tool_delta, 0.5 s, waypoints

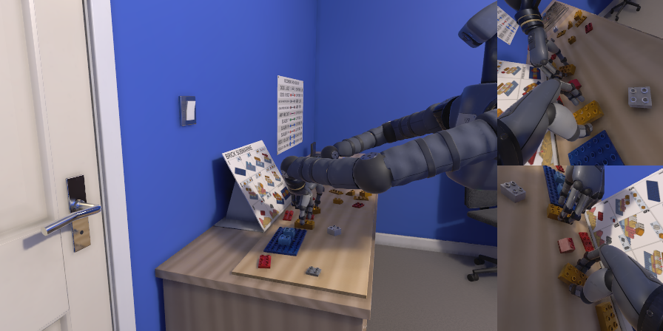R 242 410 1306, 0 100 0, -85 0 -53, 25, tips 17 26 124, 23 66 126, 7 66 125, -10 43 56, -22 42 51. L 188 398 1139, 0 100 0, -40 0 -92, 45, tips 15 -16 125, 23 -77 125, 6 -77 125, -10 -40 66, -22 -39 60. Base. Camera 440, 0 18 98, 100 1 0

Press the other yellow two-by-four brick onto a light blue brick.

R500500500500500500485t502538484i499479492m498483492r500499500l501500500 L499501511500500500485t500492500i500508500m500509500r500500500l500500500 B500500500
